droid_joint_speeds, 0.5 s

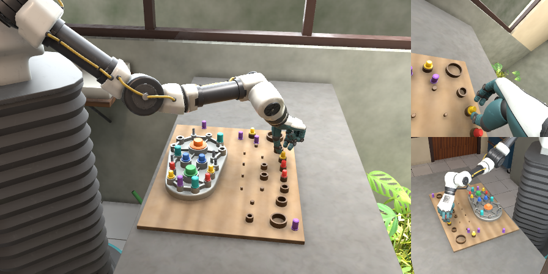R joints 39 21 52 32 -55 -25, 620 -412 63, 5 0 -100, 99 13 5, 21, tips 15 29 124, 23 65 125, 6 65 125, -10 40 66, -21 39 59. Torso joints 418. Base. Camera -125 -1140 687, 47 73 -50, 84 -54 0

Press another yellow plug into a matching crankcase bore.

[0.02, -0.01, -0.13, 0.03, 0.10, -0.07, 0.83, 0.000, 0.010, 0.000, 0.000, -0.008, 0.000, 0.000, -0.010, 0.000, 0.000, 0.000, 0.000, 0.000, 0.000, 0.000, 0.000, 0.000, 0.000, 0.000]
